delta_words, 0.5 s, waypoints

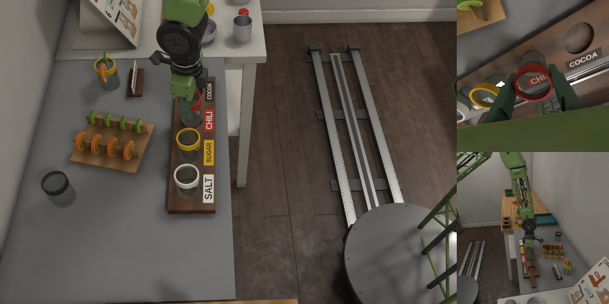R -84 808 682, 0 100 0, 21 0 98, 53. Base. Camera 881, 1 83 56, 100 -1 0

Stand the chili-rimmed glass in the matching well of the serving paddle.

R left 1 down 20 tipaway 0 close 7 B500500500
